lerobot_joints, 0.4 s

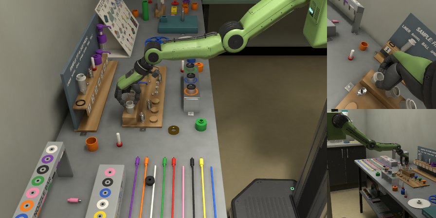R joints 46 -6 40 -49 -8, 711 -73 99, 0 0 -100, 98 19 0, 27, tips 15 26 124, 24 68 125, 6 67 125, -10 40 67. Torso joints 815. Base. Camera 510 925 857, 6 -78 -62, -100 -5 -3
{"j1.pos": 45.6, "j2.pos": -6.4, "j3.pos": 40.3, "j4.pos": -49.4, "j5.pos": -7.7, "grip.pos": 28, "thumb_x.pos": 15.3, "thumb_y.pos": 25.8, "thumb_z.pos": 124.1, "index_x.pos": 23.6, "index_y.pos": 67.8, "index_z.pos": 125.2, "middle_x.pos": 6.2, "middle_y.pos": 67.2, "middle_z.pos": 125.2, "ring_x.pos": -9.9, "ring_y.pos": 40.1, "ring_z.pos": 66.5, "t1.pos": 814.8, "forward.pos": 0.0, "left.pos": 0.0, "turn_left.pos": 0.0}

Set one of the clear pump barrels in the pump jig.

{"j1.pos": 45.6, "j2.pos": -6.3, "j3.pos": 40.3, "j4.pos": -49.4, "j5.pos": -7.7, "grip.pos": 11, "thumb_x.pos": 15.4, "thumb_y.pos": 27.0, "thumb_z.pos": 124.4, "index_x.pos": 22.7, "index_y.pos": 65.6, "index_z.pos": 125.3, "middle_x.pos": 6.2, "middle_y.pos": 63.9, "middle_z.pos": 124.9, "ring_x.pos": -10.1, "ring_y.pos": 40.1, "ring_z.pos": 66.2, "t1.pos": 814.8, "forward.pos": 0.0, "left.pos": 0.0, "turn_left.pos": 0.0}
